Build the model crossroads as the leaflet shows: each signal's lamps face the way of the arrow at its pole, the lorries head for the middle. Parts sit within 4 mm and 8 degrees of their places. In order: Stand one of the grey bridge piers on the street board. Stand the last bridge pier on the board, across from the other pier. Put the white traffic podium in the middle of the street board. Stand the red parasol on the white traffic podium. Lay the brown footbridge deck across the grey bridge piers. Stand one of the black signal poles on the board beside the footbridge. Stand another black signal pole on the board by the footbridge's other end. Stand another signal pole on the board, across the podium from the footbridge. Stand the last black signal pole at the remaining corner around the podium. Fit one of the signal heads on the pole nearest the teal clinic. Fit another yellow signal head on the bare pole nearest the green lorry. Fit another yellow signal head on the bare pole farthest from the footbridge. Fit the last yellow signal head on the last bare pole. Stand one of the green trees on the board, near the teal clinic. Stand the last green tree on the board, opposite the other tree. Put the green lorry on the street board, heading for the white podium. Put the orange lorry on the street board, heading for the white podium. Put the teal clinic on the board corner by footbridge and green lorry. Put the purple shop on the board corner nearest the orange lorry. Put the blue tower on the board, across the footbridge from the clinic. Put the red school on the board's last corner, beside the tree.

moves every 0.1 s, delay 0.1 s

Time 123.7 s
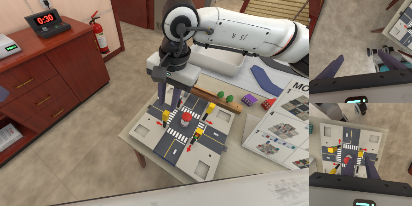C553 R511589316500600500417500556034e585534309 L409547288500600500599500513128e377489221

B493500531
R499499499 B490500542
L499500499 B488499552
B486499559
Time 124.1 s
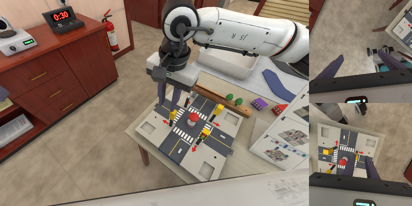C553 R511589315500600500417500555034e585534308 L408547288500600500599500513128e377489221

B485499566
B484499571
R499500500 B483499574
L500500499 B483499575
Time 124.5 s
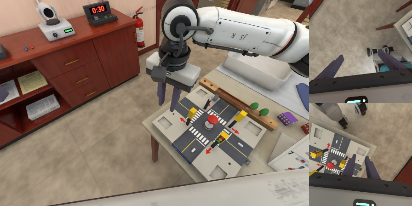C553 R511589315500600500417500556034e585534309 L408547288500600500599500513128e376490221

B483499575
B483499573
B484499569
B486499563
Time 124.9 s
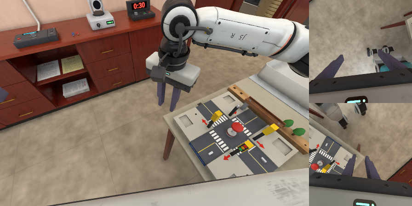C553 R511589316500600500417500556034e584534309 L408547288500600500599500513128e376490220

B488499556
B489499547
R501500500 L500500501 B491500537
B494500526
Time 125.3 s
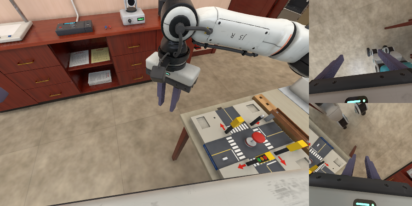C553 R511589316500600500417500556034e584534309 L408547288500600500599500513128e376490220

L501500501 B497500515
R501501501 L502500502 B497500505
B489500501
B476500502
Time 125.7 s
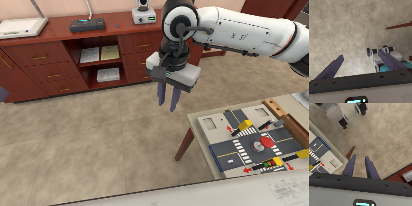C553 R511589315500600500417500556034e585534309 L409547288500600500599500513128e377489221

B462500504
B451500505
B445500505
B442499506
